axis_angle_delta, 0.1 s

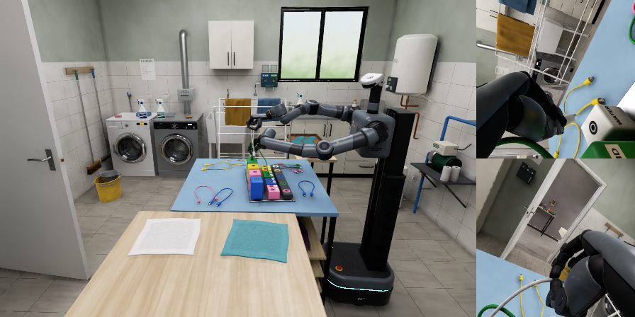R 785 25 311, 43 2 -90, 89 -17 42, 0, tips 18 36 108, 24 51 110, 6 45 64, -14 43 56. L 772 -18 144, 57 -7 -82, -7 99 -14, 0, tips 14 -41 124, 23 -47 124, 6 -51 125, -13 -48 121. Base. Camera 680 1746 736, 10 -94 -34, -99 -11 0

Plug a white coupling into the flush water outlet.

right position: 0.0 0.0 0.0; rotation: 0.47 -0.87 0.13 0.4; thumb: 0.1 1.0 -0.5; index: -0.1 -0.9 -0.6; middle: 0.0 0.0 0.0; ring: 0.0 0.0 0.0
left position: 0.0 0.0 0.0; rotation: -0.07 -0.95 0.30 0.5; thumb: 0.5 -2.1 -0.9; index: -0.1 0.9 -0.4; middle: 0.0 0.7 -0.3; ring: 0.0 0.0 0.0
base: 0.0 0.0 0.0
